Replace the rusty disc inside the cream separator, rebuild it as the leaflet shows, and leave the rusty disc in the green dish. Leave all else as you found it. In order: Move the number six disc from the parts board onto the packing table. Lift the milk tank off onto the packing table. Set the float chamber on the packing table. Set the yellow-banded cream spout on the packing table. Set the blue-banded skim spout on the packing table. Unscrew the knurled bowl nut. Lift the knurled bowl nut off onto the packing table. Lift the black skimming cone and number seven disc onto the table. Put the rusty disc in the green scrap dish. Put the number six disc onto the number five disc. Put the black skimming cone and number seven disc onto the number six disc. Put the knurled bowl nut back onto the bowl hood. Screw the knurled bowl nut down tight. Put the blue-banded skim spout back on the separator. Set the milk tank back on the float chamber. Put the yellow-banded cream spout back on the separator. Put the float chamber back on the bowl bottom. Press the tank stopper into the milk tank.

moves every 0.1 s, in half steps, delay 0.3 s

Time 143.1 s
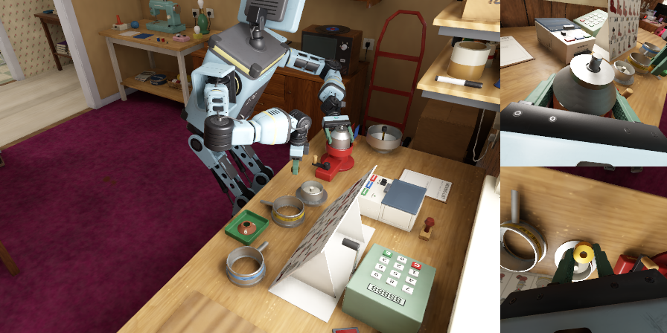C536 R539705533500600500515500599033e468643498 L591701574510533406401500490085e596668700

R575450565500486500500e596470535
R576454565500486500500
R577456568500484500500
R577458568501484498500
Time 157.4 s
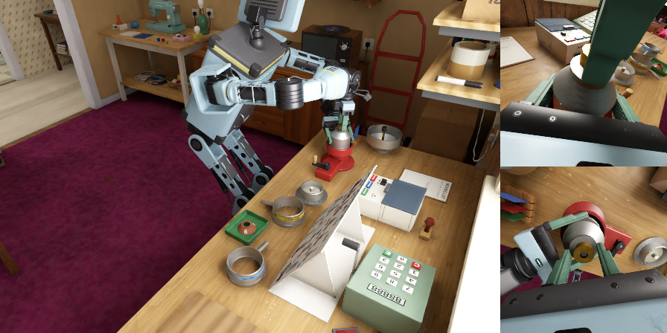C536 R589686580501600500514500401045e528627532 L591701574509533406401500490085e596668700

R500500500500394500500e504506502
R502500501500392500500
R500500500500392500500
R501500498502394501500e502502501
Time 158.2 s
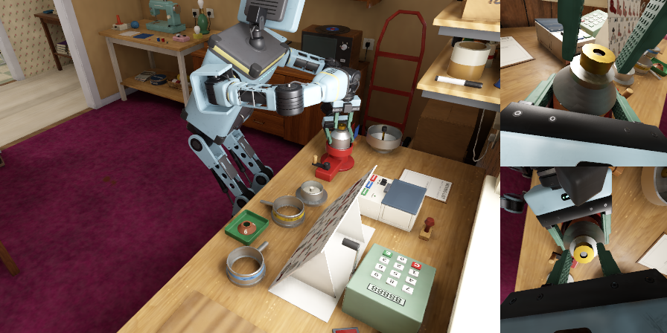C536 R589686580500600500598500518045e528631532 L591701574509533406401500490085e596668700

R501500498500394500500e502504501
R500502500502392501500
R502502501502392501500e500502500
R502502501500418500500
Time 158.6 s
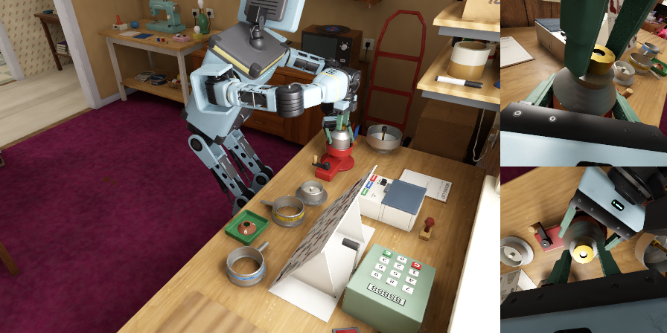C536 R589686580500600500555500583045e528633532 L591701574509533406401500490085e596668700

R500500500500460500500
R500500500
hold
R503500499500500500475
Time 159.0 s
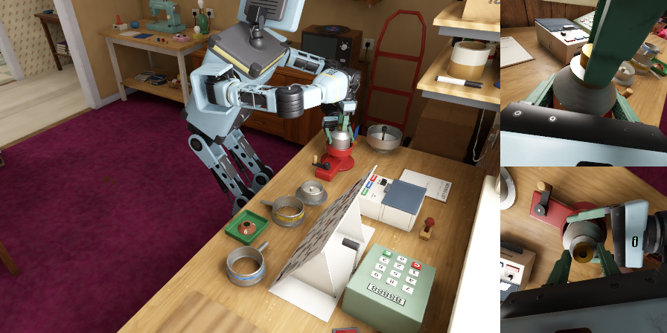C536 R589686580500600500485500599045e528633532 L591701574509533406401500490085e596668700

hold
hold
hold
R500502500500524500500
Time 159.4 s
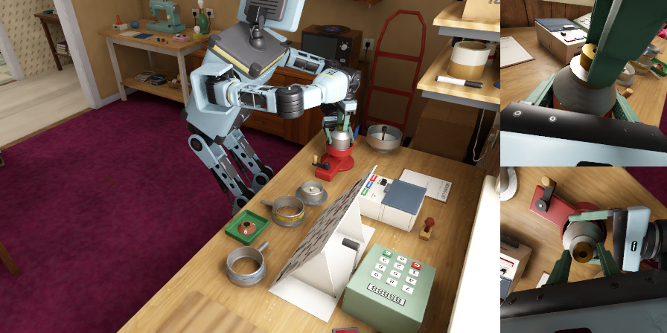C536 R589686580500600500480500598042e528633532 L591701574509533406401500490085e596668700

R500502500500568500500
R500502500500598500500e498492499
R500502500500606500500
R500502500500606500500
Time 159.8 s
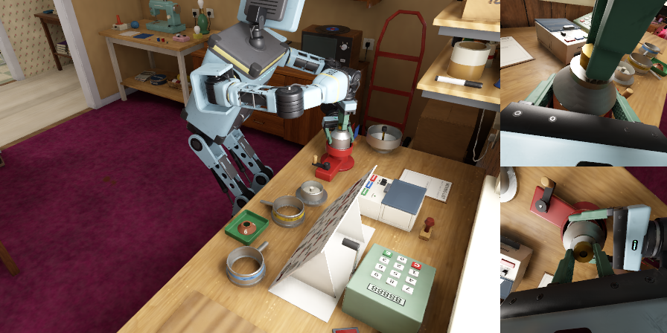C536 R589686580500600500487500599033e528633532 L591701574510533406401500490085e596668700

R500502500500606500500e498494499
R500502500500608500500
R500502500498608499500
R502502501497606501500e499494502
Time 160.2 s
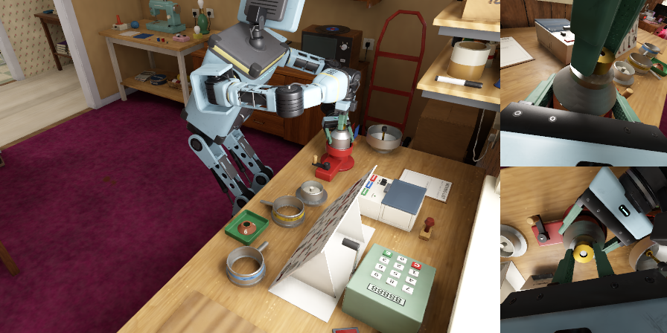C536 R589686579500600500559500581033e528632532 L591701574510533406400500490085e596668700

R502502501500606500500
R502502501500608500500e501492503
R502502501500608500500
R502502501500608500500e499488502
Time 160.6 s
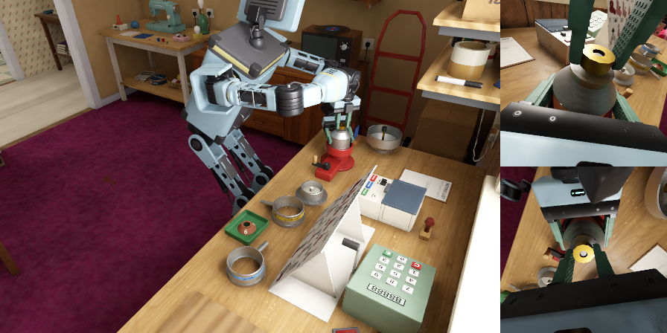C536 R589686579500600500599500514033e528631532 L591701574509533406400500490085e596669700

R502502501500608500500
R502502501500606500500
R502502501500606500500e499490502
R502502501500608500500
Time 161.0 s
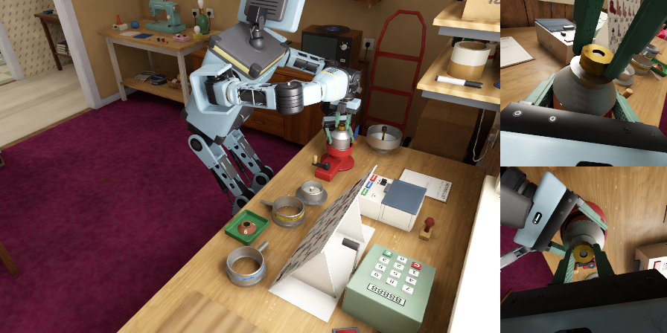C536 R589686579500600500578500438033e528629532 L591701574509533406400500490085e596668700

R502502501498608499500
R502502501498606499500e501490503
R503502499500606500500
R503502499500608500500e498488504
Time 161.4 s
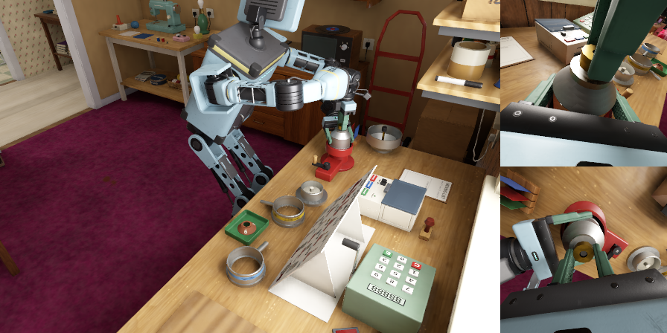C536 R589686580500600500509500400033e528627532 L591701574509533406401500490085e596668700

R503502499500608500500
R501502498498608499500
R501500498497608501500e499482506
R501500498499606502500
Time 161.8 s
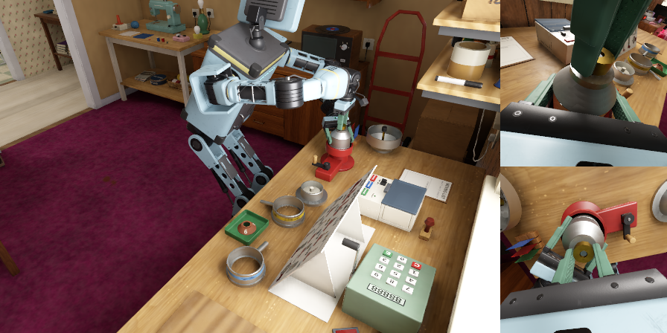C536 R589686580500600500435500424033e527625533 L591701574509533406401500490085e596668700

R501500498499606502500
R501500498497584501500
R501500498499540502500
R500500500500510500500
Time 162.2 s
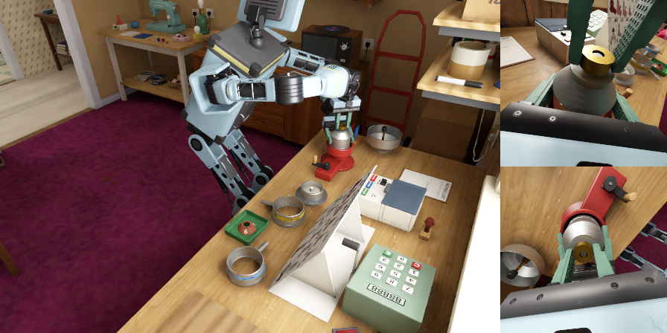C536 R589686580500600500400500494033e527622533 L591701574509533406401500490085e596668700

hold
hold
R501500498499500502512
Re502494505
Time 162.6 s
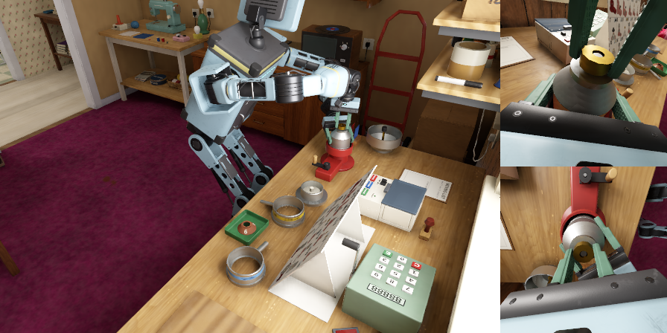C536 R589686580500600500405500532033e527622534 L591701574509533406401500490085e596668700

hold
hold
R502500501503476499500
R502502501502434501500
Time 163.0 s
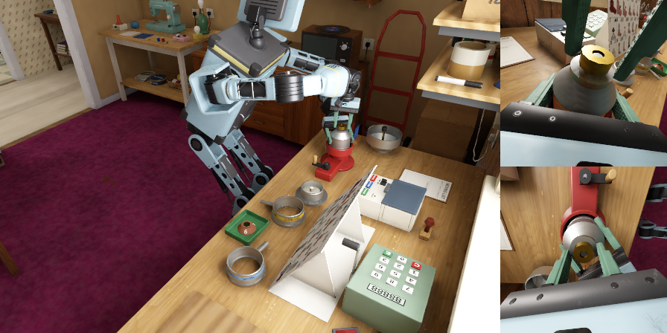C536 R589686579500600500405500532045e527621534 L591701574509533406401500490085e596668700

R500502500500404500500e500512496
R500502500500394500500
R501500498500392500500e503508499
R501500498502392501500
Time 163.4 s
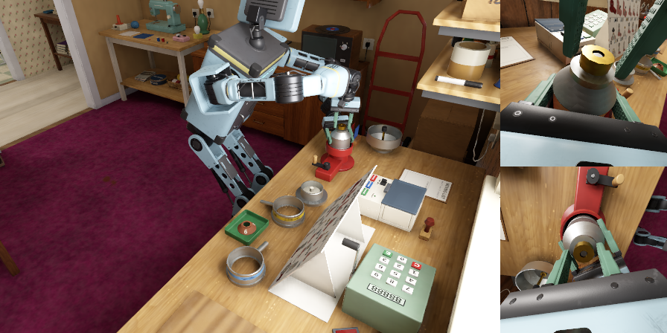C536 R589686580500600500400500510045e527622534 L591701574509533406401500490085e596668700

R503500499502394501500
R501504498499394502500e503512499
R500500500500392500500
R500500500500392500500
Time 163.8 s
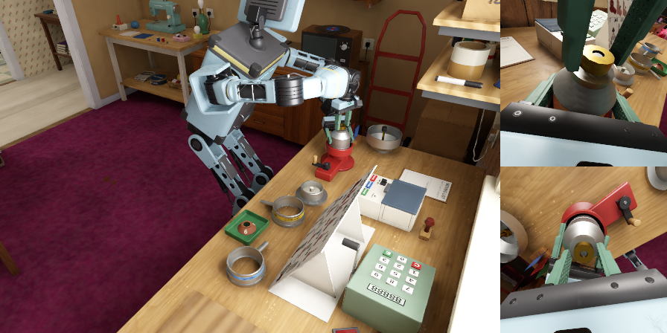C536 R589686580501600500424501435045e527624533 L591701574509533406401500490085e596668700

R501502498499394502500e499510497
R502500501501394503500
R502500501502392501500e502504501
R500502500500392500500
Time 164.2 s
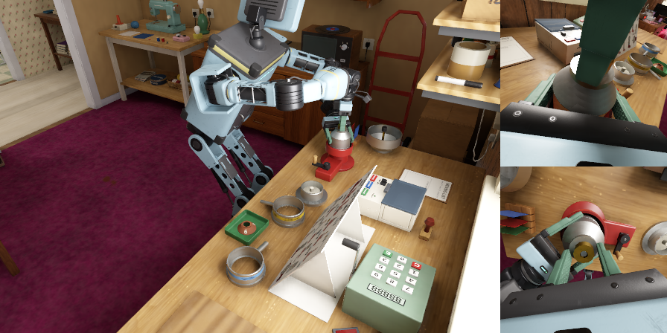C536 R589686580500600500494500400045e528628532 L591701573509533406401500490085e596668700

R501500498500394500500
R500502500502394501500e501510498
R501502498502394501500
R500500500500392500500e502504501
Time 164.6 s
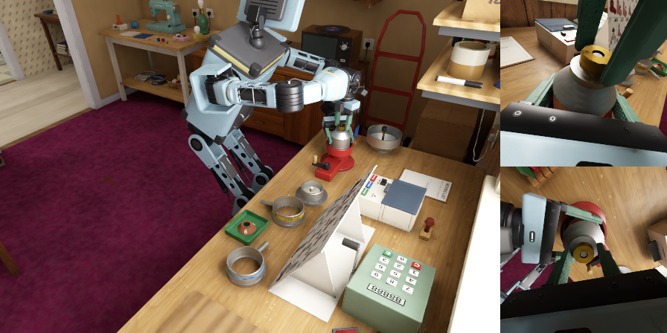C536 R589686580500600500568500427045e528629532 L591701574509533406401500490085e596668700

R502500501500392500500
R502500501500394500500
R501502498500394500500e502502501
R501500498500392500500
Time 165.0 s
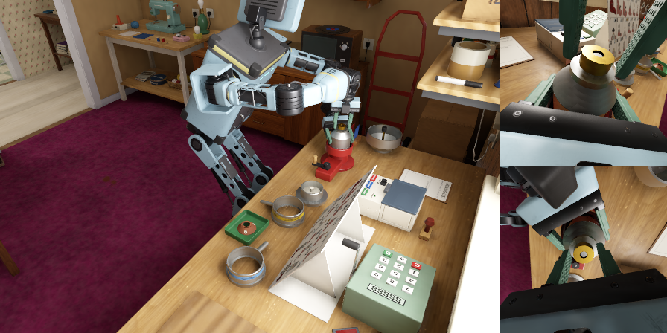C536 R589686580500600500600500498045e528631532 L591701574510533406401500490085e596668700

R500500500502392501500
R500502500502394501500e499506497
R501502498500394500500
R502500501500392500500
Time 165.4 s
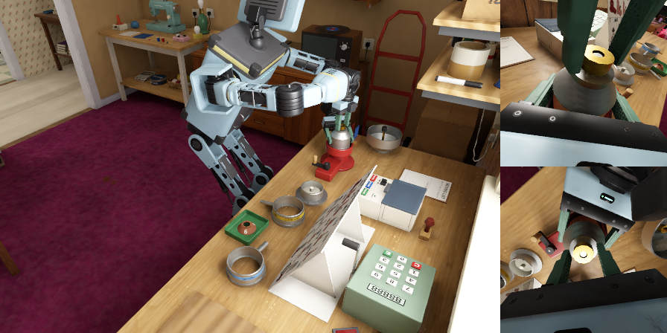C536 R589686580500600500571500571045e528632532 L591701574510533406401500490085e596668700

R502500501500416500500
R500502500499460502500
Re501494503
hold
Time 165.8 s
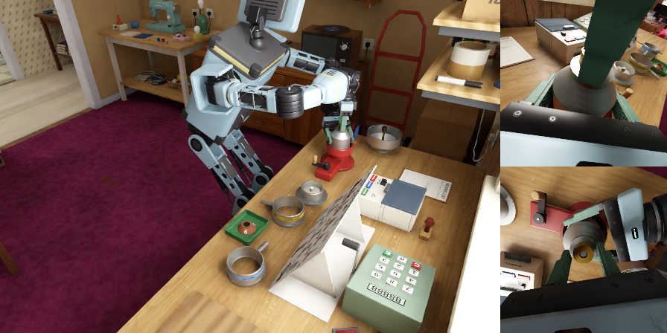C536 R589686580500600500498500600045e528634532 L591701574510533406401500490085e596668700

R503500499501500498475
hold
hold
hold
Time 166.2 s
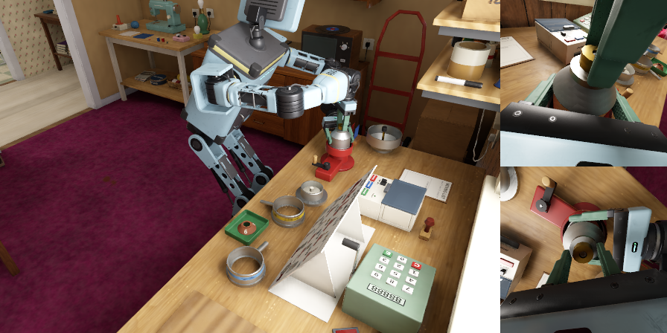C536 R589686580500600499480501598045e528633532 L591701574510533406401500490085e596668700

R500500500500526500500
R500500500500568500500
R500500500500596500500e498492499
R500500500500606500500
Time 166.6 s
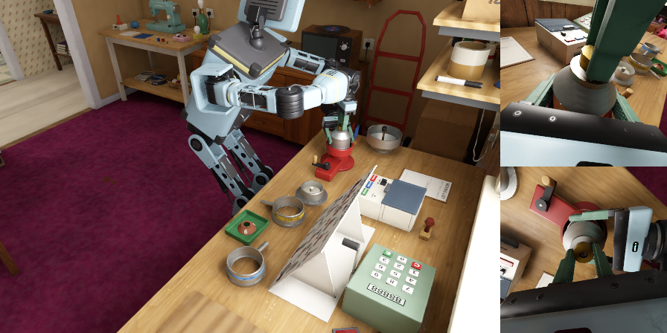C536 R589686580501600500480500598031e528634532 L591701574510533406401500490085e596668700

R500500500500608500500
R500500500500606500500e501490503
R500500500500606500500
R502500501500608500500
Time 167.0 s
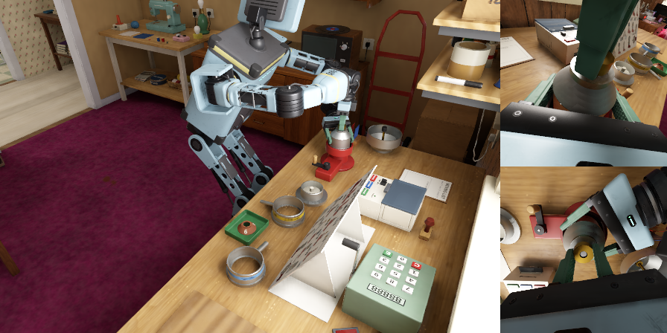C536 R589686579500600500542500591031e528633532 L591701574510533406400500490085e596668700

R502500501500608500500e503496503
R502500501498606499500
R500500500498606499500e501490503
R500500500498608499500
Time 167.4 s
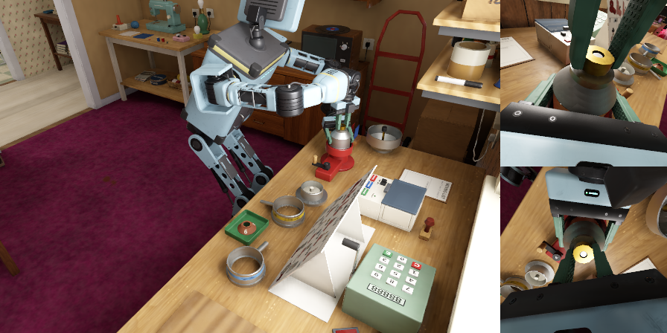C536 R589686579500600500594500533031e528632532 L591701574509533406400500490085e596668700

R500500500500608500500e501490503
R502500501500606500500
R502500501499608502500e502488505
R502500501497608501500
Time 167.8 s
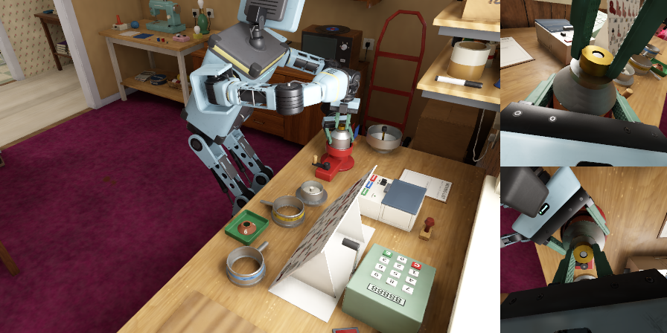C536 R589686580500600500589500455031e528630532 L591701574509532406400500490085e595669700

R500500500498606499500
R501500498500606500500e501490503
R501500498500608500500
R503500499498608499500
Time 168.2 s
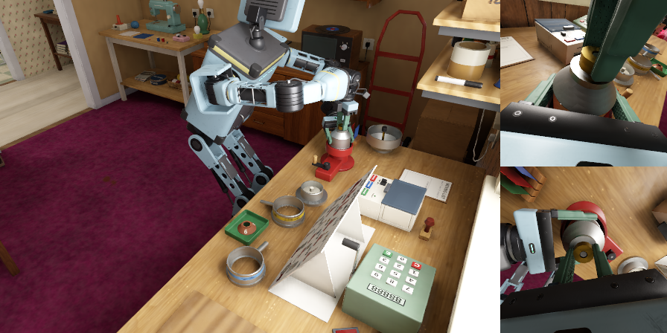C536 R589686580500600500529500404031e528628532 L591701574509532406400500490085e596669700

R502500501497608501500e502488505
R501500498499608502500
R501500498500606500500e498484504
R501500498500606500500
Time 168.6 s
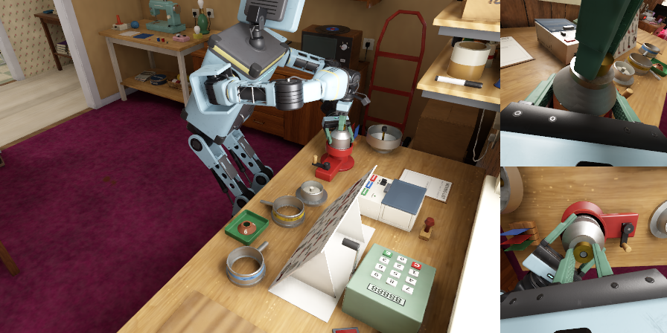C536 R589687580501600500451501413031e527627532 L591701574509533406400500490085e596669700

R500500500497608501500
R500500500499608502500e501486507
R501500498499584502500
R501500498499540502500
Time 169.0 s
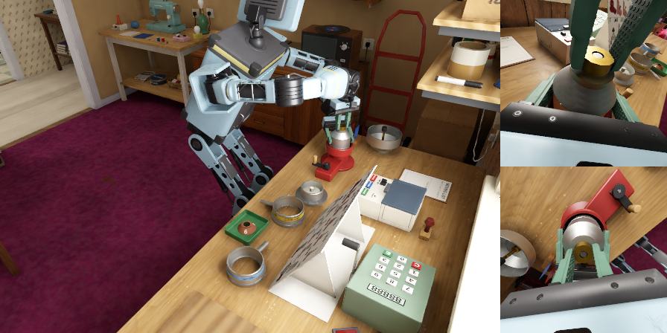C536 R589687580501600501403501474031e527624533 L591701574509533406400500490085e595668700

R500500500499510502500
hold
hold
R501500498499500502514
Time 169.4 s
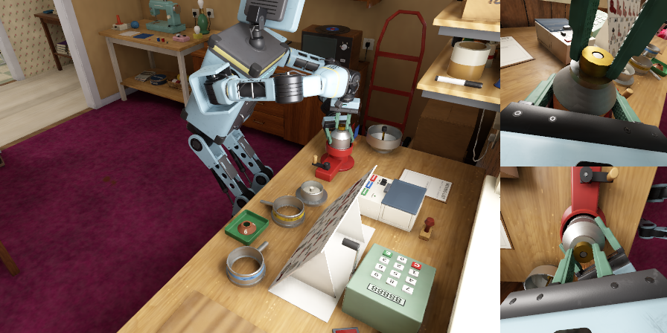C536 R589687580501600500405501532031e527622534 L591701574509533406401500490085e596668700

hold
hold
R500500500
R500500500500476500500
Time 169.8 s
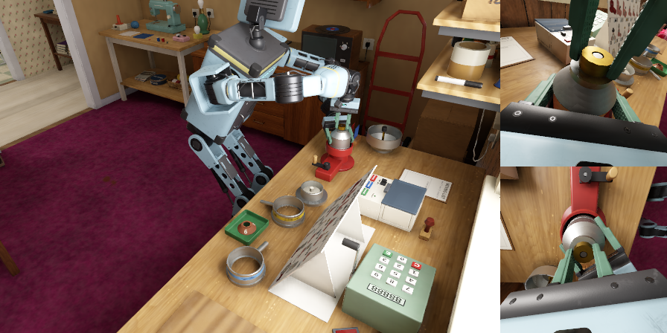C536 R589687580501600500405501532039e527622534 L591701574509533406401500490085e596668700

R500500500500432500500e501506498
R500502500501402503500
R502502501501394503500e503514499
R503502499502394501500
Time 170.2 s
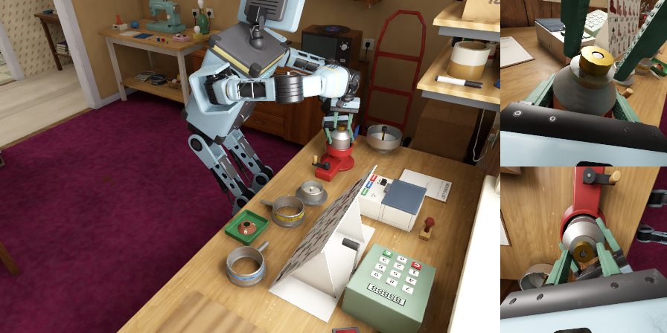C536 R589686580500600500402500519045e527622534 L591701573509533406401500490085e596668700

R500500500500394500500e498510495
R501500498500394500500
R500500500502392501500e501508498
R501502498502392501500
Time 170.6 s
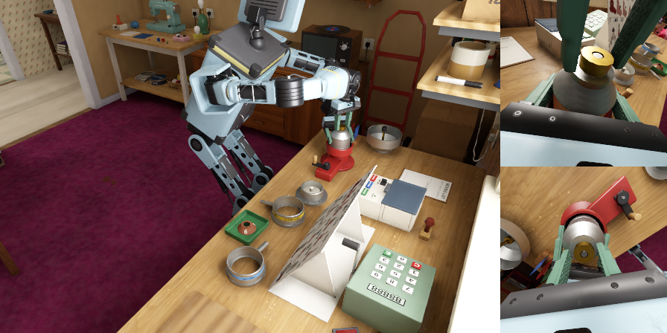C536 R589687580500600500418500443045e528625533 L591701573509533406401500490085e596668700

R501502498500394500500
R500502500500394500500e504506502
R502500501500392500500
R502500501500392500500
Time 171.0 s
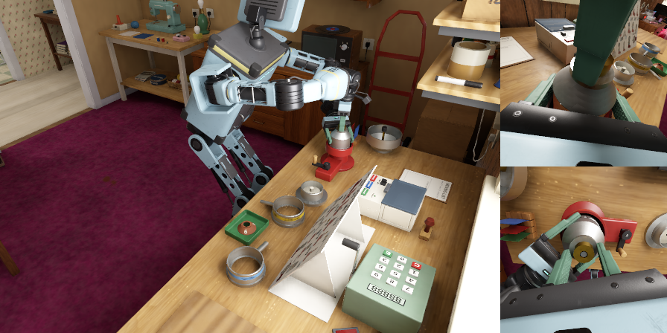C536 R589687579500600500484500401045e528627532 L591701573509533406401500490085e596668700

R501502498501394503500e504510502
R500500500501394503500
R500500500500392500500e502504501
R500500500500392500500
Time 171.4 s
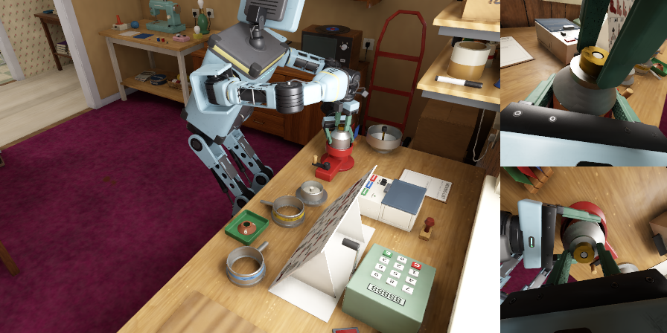C536 R589687580500600500560500420045e528629532 L591701573509533406401500490085e596668700

R503500499500394500500
R503502499502394501500e499508497
R500502500502392501500
R500500500500392500500e502504501
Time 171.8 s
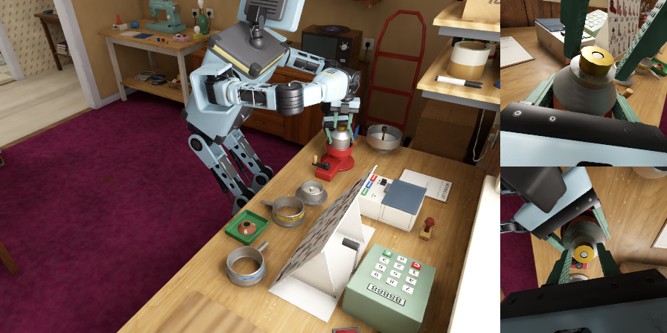C536 R589686580500600500599500488045e528631532 L591701573509533406401500490085e596668700

R500500500500394500500
R503500499502394501500e500502500
R501502498502392501500
R500500500500392500500
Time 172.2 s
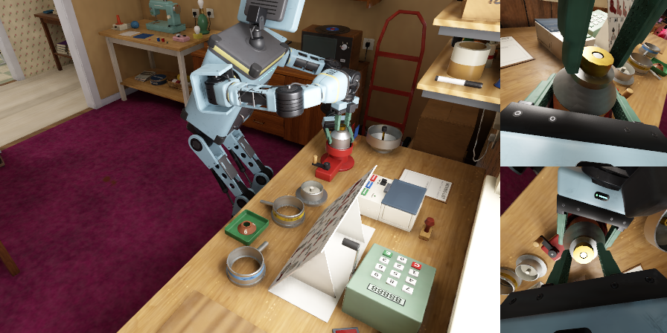C536 R589686580500600500577500563045e528632532 L591701573510533406401500490085e596668700

R500502500500394500500e502504501
R502500501500418500500
R503500499500460500500
hold
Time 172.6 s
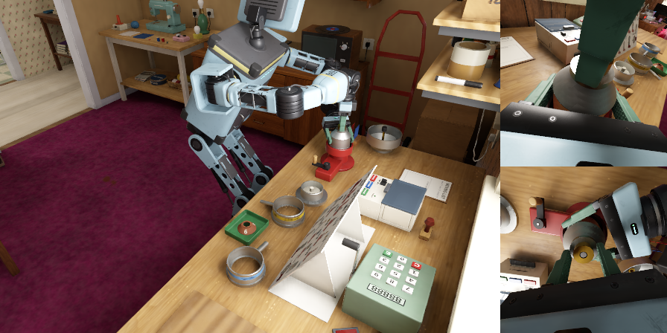C536 R589686580500600500508500600045e528634532 L591701573510533406401500490085e596668700

hold
R500502500500500500475
hold
hold
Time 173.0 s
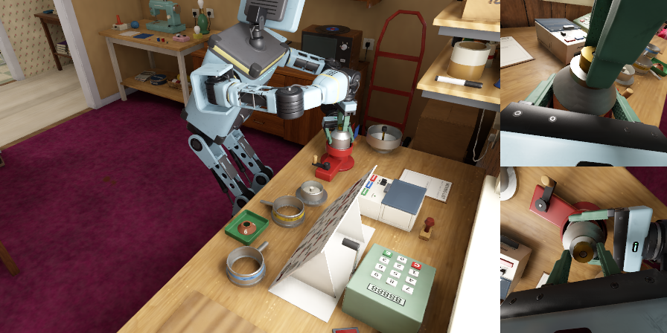C536 R589686580500600500480500598045e528634532 L591701573510533406401500490085e596668700

hold
R500500500500524500500
R500500500500566500500
R500500500500594500500e498494499
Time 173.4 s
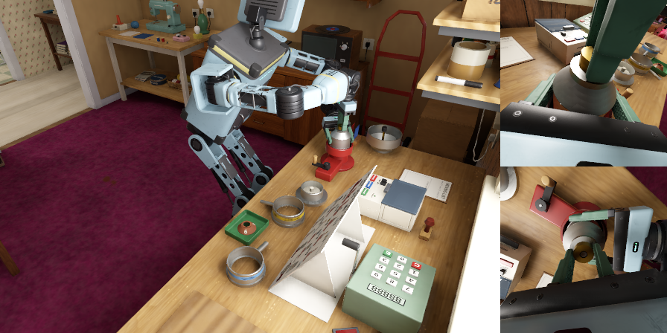C536 R589687580500600500480500598033e528634532 L591701574510533406401500490085e596668700

R500500500500602500500
R500500500500602500500e501490503
R500500500500602500500
R500500500500604500500
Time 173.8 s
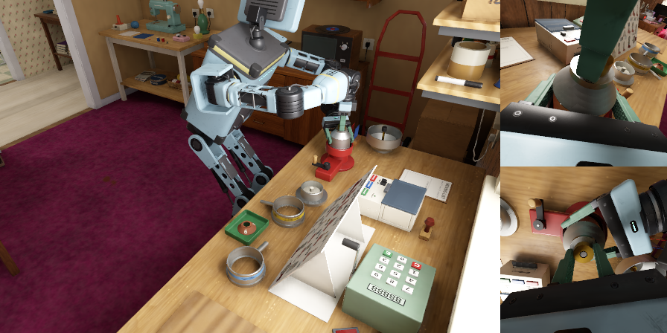C536 R589687580500600500531500595033e528634532 L591701574510533406400500490085e596668700

R502500501500604500500e503494503
R502500501498604499500
R500500500498604499500
R500500500500604500500e501488503
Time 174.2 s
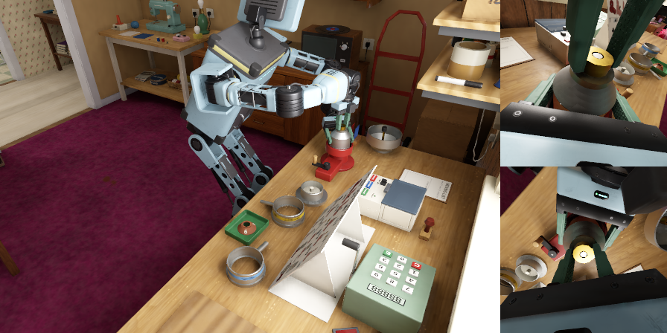C536 R589687579500600500589500546033e528633532 L591701574509533406400500490085e595668700

R502500501500604500500
R502500501500604500500
R502500501498604499500
R502500501498604499500e499490502
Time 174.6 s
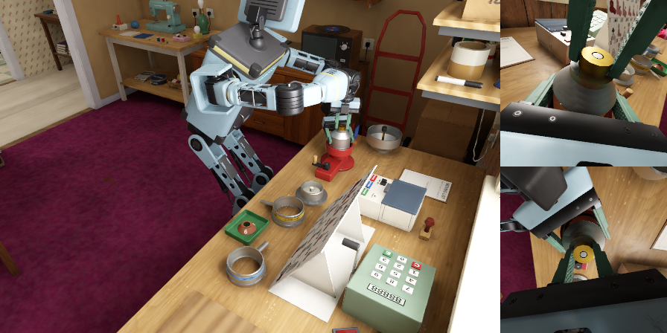C536 R589687579500600500596500471033e528631532 L591701574509533406400500490085e596668700

R502500501500602500500
R502500501500602500500e497486501
R503500499498604499500
R502500501498604499500
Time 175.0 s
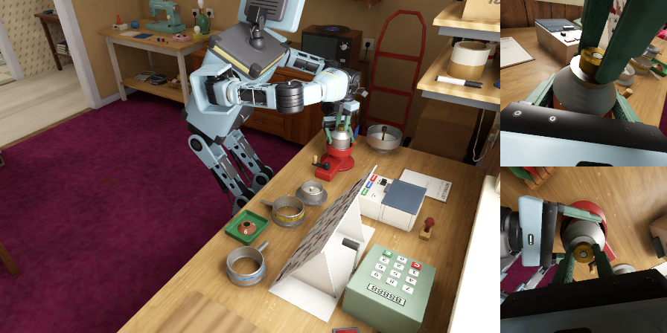C536 R589687580500600500547500412033e528629532 L591701574509532406400500490085e596669700

R501500498498604499500
R501500498498604499500e499486502
R501500498498604499500
R501500498498604499500
